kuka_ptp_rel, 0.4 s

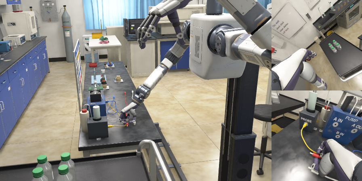R joints 4 58 -49 94 20 -18 67, 432 -300 4, 3 35 -93, 100 -7 0, 7, tips 19 32 105, 18 64 108, 6 43 74, -10 40 66, -21 39 59. L joints -4 90 53 115 95 -101 25, 382 434 604, 0 0 -100, -100 0 0, 96, tips 15 12 123, 21 -106 124, 4 -106 125, -13 -107 122, -28 -104 102. Torso joints 907. Base. Camera 555 1208 725, -11 -94 -32, -99 13 -3

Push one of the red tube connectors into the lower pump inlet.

R: PTP_REL {A1 -0.04, A2 -0.08, A3 -0.03, A4 -0.18, A5 -0.07, A6 0.15, A7 0.01}
R: GRIP(10.2)
R: SET_thumb({thumb_x -1.0, thumb_y -1.1, thumb_z -0.3})
L: PTP_REL {A1 -0.04, A2 0.12, A3 -0.03, A4 -0.04, A5 0.04, A6 0.08, A7 0.05}
